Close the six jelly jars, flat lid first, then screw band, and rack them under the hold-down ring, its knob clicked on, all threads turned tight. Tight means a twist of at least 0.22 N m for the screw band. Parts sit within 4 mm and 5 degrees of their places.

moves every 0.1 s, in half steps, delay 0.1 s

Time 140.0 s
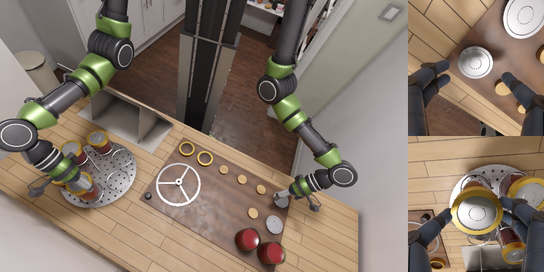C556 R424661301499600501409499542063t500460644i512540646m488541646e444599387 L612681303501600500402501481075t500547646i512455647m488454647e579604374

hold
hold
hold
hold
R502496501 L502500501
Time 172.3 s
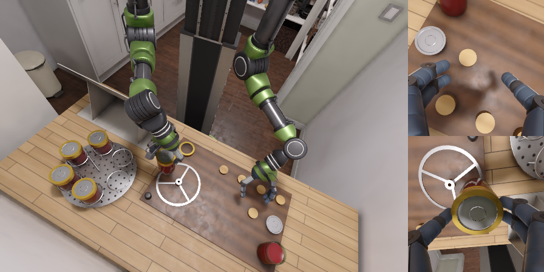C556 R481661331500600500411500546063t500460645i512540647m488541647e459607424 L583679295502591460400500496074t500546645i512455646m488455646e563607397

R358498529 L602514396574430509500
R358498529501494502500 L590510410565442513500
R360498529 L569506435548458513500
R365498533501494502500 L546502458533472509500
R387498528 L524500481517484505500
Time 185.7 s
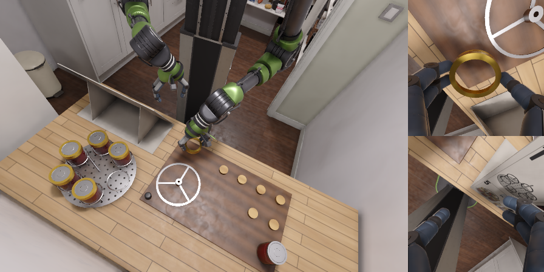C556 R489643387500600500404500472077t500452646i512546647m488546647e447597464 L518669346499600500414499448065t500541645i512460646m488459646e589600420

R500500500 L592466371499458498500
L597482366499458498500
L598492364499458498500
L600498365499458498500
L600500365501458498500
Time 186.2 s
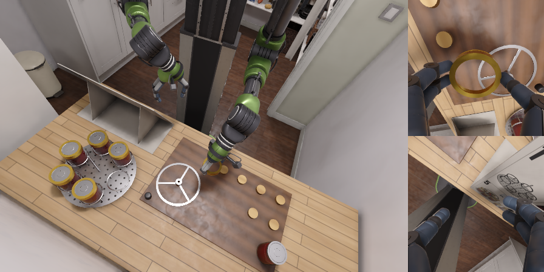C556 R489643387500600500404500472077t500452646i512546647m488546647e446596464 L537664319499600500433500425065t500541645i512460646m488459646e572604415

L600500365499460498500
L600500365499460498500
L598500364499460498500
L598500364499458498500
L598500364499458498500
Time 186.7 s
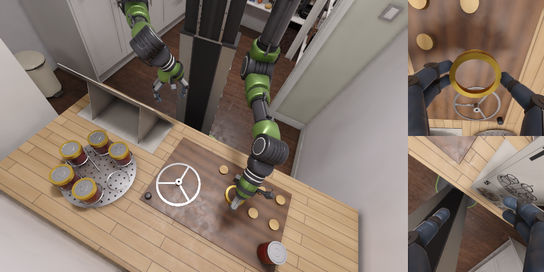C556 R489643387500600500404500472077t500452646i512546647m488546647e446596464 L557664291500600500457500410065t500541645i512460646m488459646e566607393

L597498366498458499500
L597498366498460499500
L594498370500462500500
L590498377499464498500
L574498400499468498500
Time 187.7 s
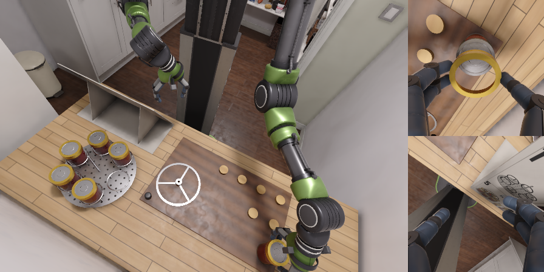C556 R489643387500600500404500472077t500452646i512546647m488546647e446596464 L583664254500600500495500400065t500541645i512460646m488459646e571600357

hold
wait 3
L499498504
hold
hold
hold
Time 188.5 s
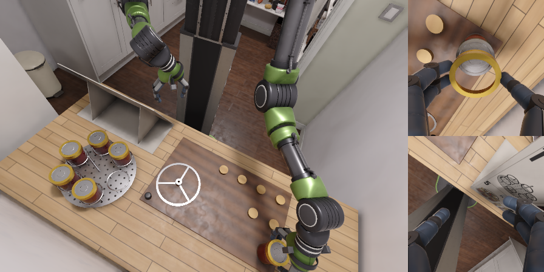C556 R489643387500600500404500472077t500452646i512546647m488546647e446596464 L583664254500600500495500400065t500541645i512460646m488459646e571600357

L508504502500496500500
L514508502500492500500
L520512503500488500500
L520512503500488500500
L514514504
L508516502
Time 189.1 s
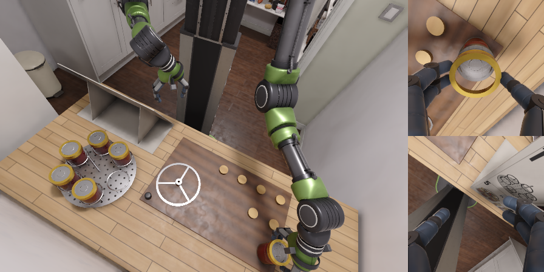C556 R489643387500600500404500472077t500452646i512546647m488546647e446596464 L587666254500600500501500400065t500541645i512460646m488459646e572600357

L501520502
L499522502
L499522502
L499520502500504500500
L499514502500526500500
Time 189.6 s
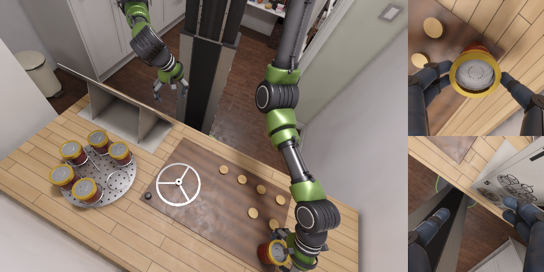C556 R489643387500600500404500472077t500452646i512546647m488546647e446596464 L587671254500600500501500400065t500541645i512460646m488459646e572599356

L499508502500554500500
L499502502500582500500
L499502502498600499500
L499502502498610499500
L499502502500614500500
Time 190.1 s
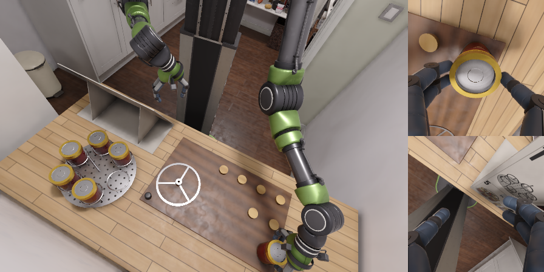C556 R489643387500600500404500472077t500452646i512546647m488546647e446596464 L587672254501600500451500413065t500541645i512460646m488459646e575597352

L499502502500614500500
L499502502499614502500
L499502504499616502500
L499502504501614502500
L499502504502602501500
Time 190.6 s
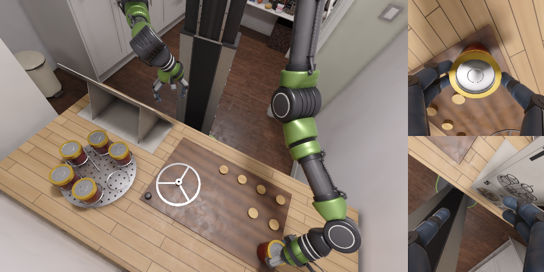C556 R489643387500600500404500472077t500452646i512546647m488546647e446596464 L586672254501600499403500476065t500541645i512460646m488459646e581588338

L499502504502582501500
L499500504502554501500
hold
hold
hold
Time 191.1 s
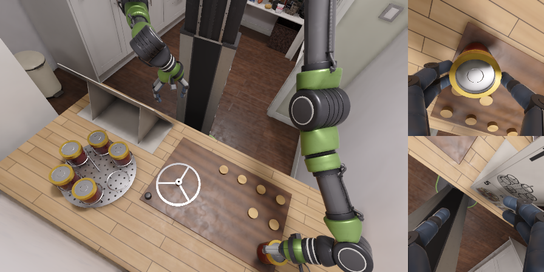C556 R489643387500600500404500472077t500452646i512546647m488546647e446596464 L587672254500600500401500513065t500541645i512460646m488459646e583579327

hold
L498490506
L496478509500498500500
L487474519500492500500
L475476531498482499500
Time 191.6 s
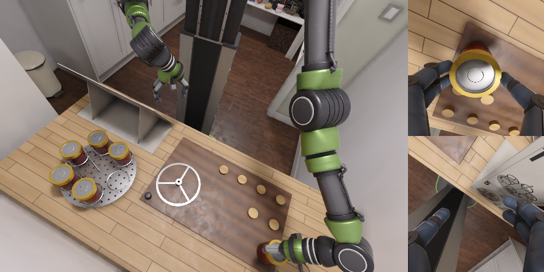C556 R489643386499600500404500472077t500452646i512546647m488546647e446596464 L586671255500600500401500513065t500542645i512460646m488459646e582582331

L459484555500472500500
L445490576500462500500
L432490594500452500500
L420492607500444500500
L414492614500440500500
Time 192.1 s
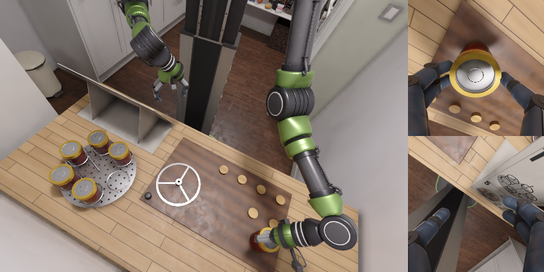C556 R489643387499600500404500472077t500452646i512546647m488546647e446596464 L575669270501600500401501485065t500542645i512460646m488459646e574599356

L411494619499436502500
L411494619498436501500
L410496621498436501500
L410496621498436499500
L408496621500436500500
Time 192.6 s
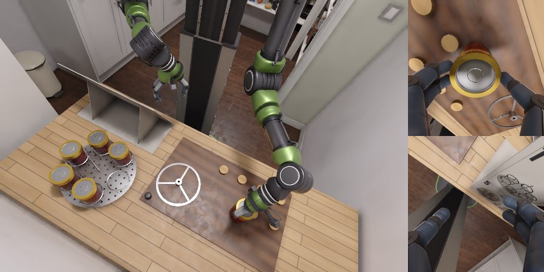C556 R489643387500600500404500472077t500452646i512546647m488546647e446596464 L557668294501600500418500443065t500542645i512460646m488459646e566607390

L408496621500434500500
L411498617499436502500
L425504602499446502500
L442510578499458502500
L465518547499474502500
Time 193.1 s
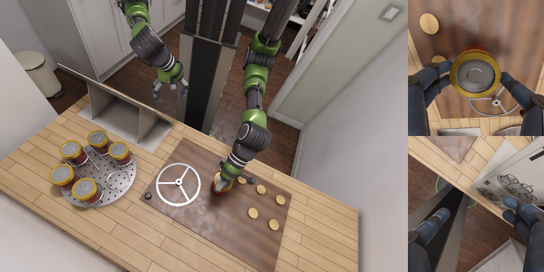C556 R489643387500600500404500472077t500452646i512546647m488546647e446597463 L541669315501600500446501416065t500541645i512460646m488459646e572604414

L484522523499490502500
L494518509499524502500
L499510502500558500500
L499504502502590501500
L499504502500610500500
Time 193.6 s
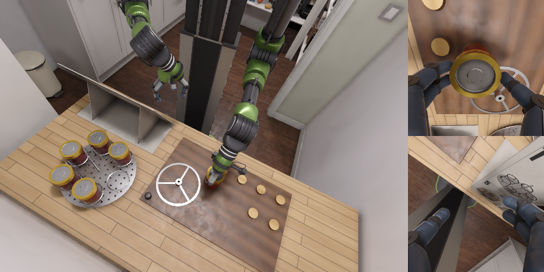C556 R489643387500600500404500472077t500452646i512546647m488546647e446596463 L538672319501600500438500422065t500542645i512460646m488459646e572604415

L499504502500622500500
L499504502499626502500
L499504502502628501500
L499504502502628501500
L499504502502628501500
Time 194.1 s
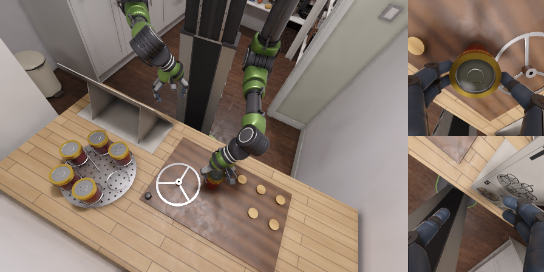C556 R489643387500600500404500472077t500452646i512546647m488546647e446596464 L538672319501600499400501504065t500542645i512460646m488459646e567606404

L499502502502624501500
L499502502504610499500
L499502502504592499500
L499502502502560499500
hold
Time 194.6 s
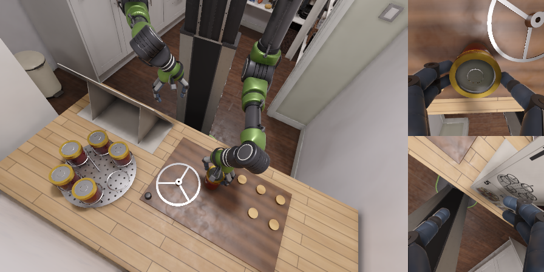C556 R489643387500600500404500472077t500452646i512546647m488546647e446596464 L538672319500600499425500567065t500541645i512460646m488459646e566607392

hold
hold
hold
L501506502t500493500i500505500m500506500
R503502497 Lt500501500i500501500m500501500
R520510480502492499500 Lt500502500i500499500m500499500
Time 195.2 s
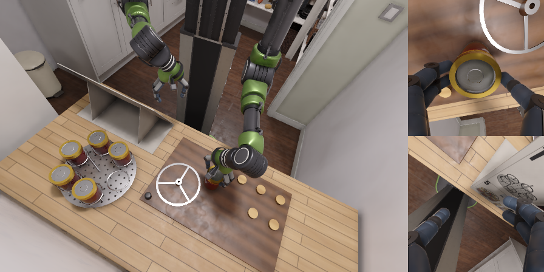C556 R489643387500600500404500472077t500452646i512546647m488546647e446597463 L538673319500600499431501573067t500543645i512459646m488458646e565607391

R542520457507484498500 L501504502499500502500t500503500i500497500m500497500
R569534427513472499500 L505502505491504512500t500503500i500496500m500496500
R589546406516462500500 L511502507479510525500t500506500i500493500m500493500
R603552391518456501500 L516504510464516544500m500495500
R609552384518454503500 L519506513452522558500
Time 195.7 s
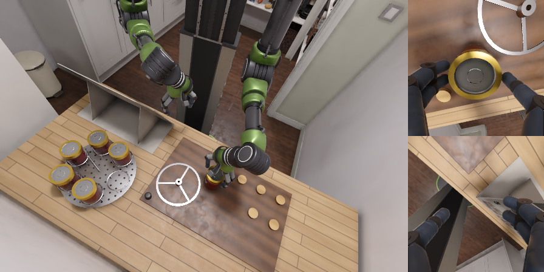C556 R502650372499600508411503454077t500452646i512546647m488546647e452605438 L539673320488599491435500576079t500548645i512452647m488452647e566607397

R608550381515454504500 L519512513445524568500
R604550379509454506500 L517518513443526574500
R599548377503452505500 L514528510447526577500
R595546374495446503500 L509532506451524576500
R590540371490438499500 L505534503456522571500
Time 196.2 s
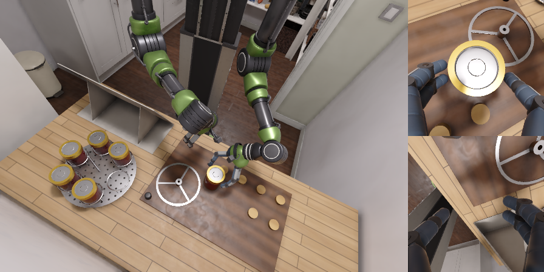C556 R525662344490599512435503424077t500452646i512546647m488546647e472604401 L541678321434566464451499587081t500550645i512451646m488452646e563606403

R585534372483428495500 L504532501462520565500
R571526380483418487500 L502530501469516554500
R556520397486412482500 L500526500476514545500
R534520426495422480500 L498522501483510535500
R518524455498442483500 L498516501487510527500
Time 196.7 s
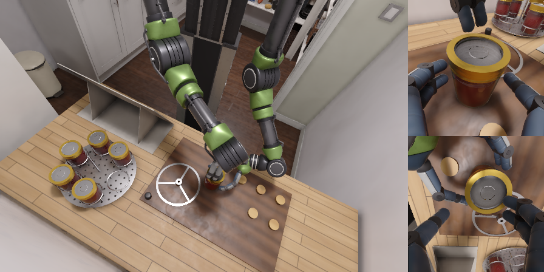C556 R537667322495600500481499402077t500452646i512546647m488546647e490588375 L541683321413532462460500592081t500550645i512451646m488452646e569607384

R506530479501466490500 L497514503491508520500
R500530494 L498508501494506515500
R498522499
hold
L499500504
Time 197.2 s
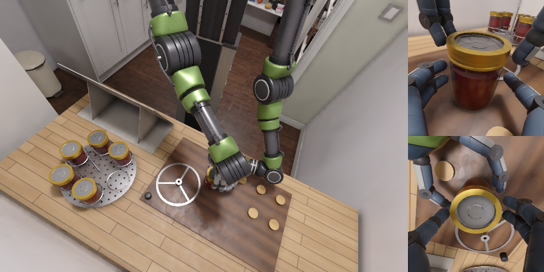C556 R538672319500600500496500400077t500452646i512546647m488546647e494581368 L541685321409521464463500593081t500550645i512451646m488452646e575604373

L497500503500500500500
hold
L498498501
hold
hold
R499498504
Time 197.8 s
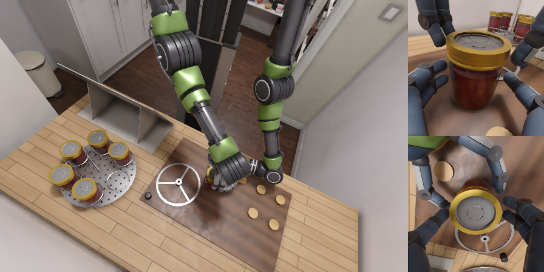C556 R538673319500600500496500400077t500452646i512546647m488546647e495581368 L540685321409521464463500593081t500550645i512451646m488452646e575604372

R497496505
R496496507
hold
hold
hold
hold
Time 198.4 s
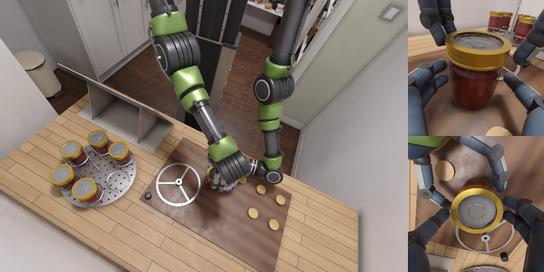C556 R538672320500600500496500400077t500452646i512546647m488546647e494582369 L540685321409521464463500593081t500550645i512451646m488452646e575604372

R499498502t500508500i500492500m500492500 L499498502t500491500i500509500m500509500
Rt500503500i500497500m500497500 Lt500488500i500512500m500512500
R501498504500498500500t500513499i500490500m500490500 Lt500498500i500501500m500501500
Rt500500499i500495500m500495500 L499496502t500497500i500503500m500503500
Rt500503500i500498500m500498500 Lt500493500i500506500m500506500
R499498504500504500500t500514498i500489499m500489499 L499498502498498499500t500487498i500511499m500511499
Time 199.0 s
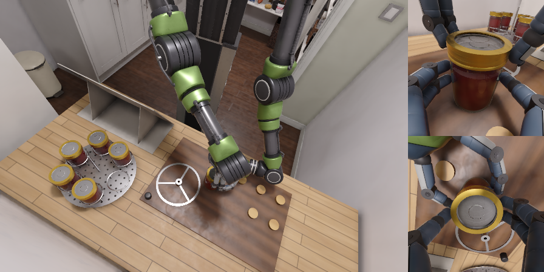C556 R538672320500600500496500400068t500457645i512541647m488541647e494582369 L541685321409521464463500593066t500542646i512458647m488459647e575604372

R499498504500528500500t500526495i500481497m500481497 L499498504498492499500t500488498
R499500502500558500500t500530493i500477496m500477496 L497498505498484499500t500487498i500511499m500511499
R499500502501588498500t500528493i500477496m500477496 L496498507500476500500
R499500502499608498500t500529492i500475495m500475495 L496498507500472500500
R499502504499616498500t500529493 L496498509500468500500
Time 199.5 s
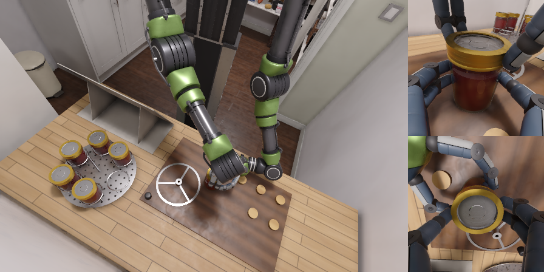C556 R539673319499600500457499410064t500460645i512541646m488541647e489588374 L540685321414521454453500588064t500540645i512459647m488459647e572606380

R499502504501620498500 L496498509500466500500
R499502502501620498500 L496498509500466500500
R499502502501620498500 L494498507499466502500
R499502502501620498500 L494498507498466501500
R499502502498620499500 L494498507500466500500
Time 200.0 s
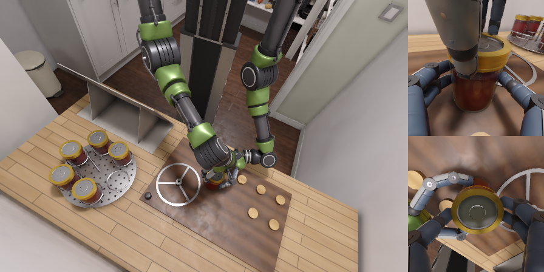C556 R539673319499600501402499482064t500460645i512541646m488541646e480598388 L540685321428521434432500574064t500540645i512459647m488459647e565607393

R499502502498622499500 L494498507500466500500
R499502502498618499500 L494498507500466500500
R499502502499606498500 L495498505498470499500
R499502502497586497500 L495498505498476499500
R499502502496556499500 L497498503500484500500
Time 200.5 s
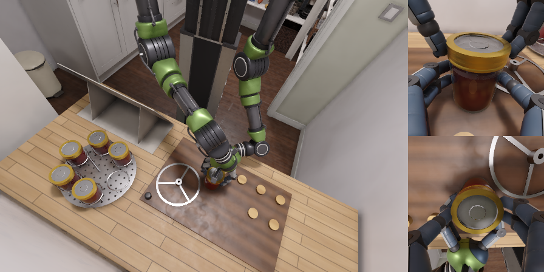C556 R539673319500600501413500550064t500460645i512541646m488541646e476602398 L539685322442521421419500559064t500540645i512459647m488459647e560606403

hold
hold
hold
hold
R499498502t500522496i500481497m500481497 Lt500491499i500508499m500509499
R499496502t500508500i500493500m500493500 Lt500497500i500503500m500503500
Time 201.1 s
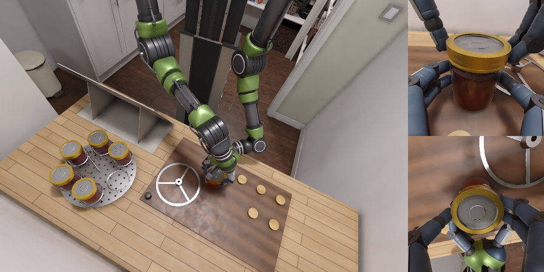C556 R539673319500600500420500560066t500459645i512542647m488541647e475603400 L539685322445521419417500556065t500541645i512458647m488458647e559606405

Rt500499500i500501500m500501500 Lt500501500i500499500m500499500
R499496502500494500500t500498500i500502500m500502500 L500498500498502499500t500502500i500498500m500498500
R499498502500466500500t500497500i500503500m500503500 L500498500498510499500t500503500i500497500m500497500
R498498501500432500500t500496500i500504500m500504500 L502498499500518500500t500504500i500496500m500496500
R498500501500396500500t500495500 L502500499500528500500t500505500i500497500m500497500
R499498502500374500500t500497500i500501500m500502500 L505500497500536500500i500499500
